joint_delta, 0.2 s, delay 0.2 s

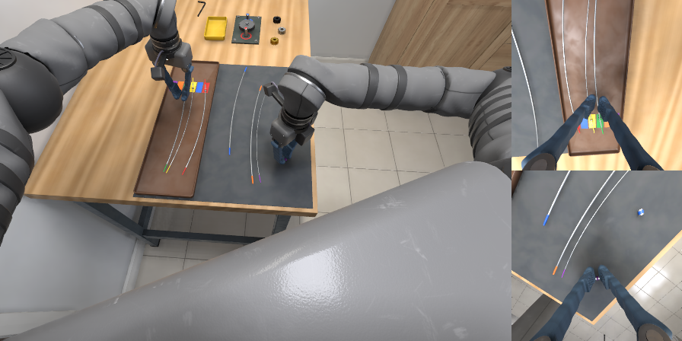R joints 49 56 -69 130 -152 109 13, 377 -213 32, 5 6 -100, 37 -93 -3, 7. L joints 85 -6 -107 37 -111 92 -19, 664 -15 50, 3 5 -100, 58 81 6, 6. Camera 80 -23 605, 43 -17 -89, -36 -93 0

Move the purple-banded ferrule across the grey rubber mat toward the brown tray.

R484537519550541413409497 L573563466727456471305502
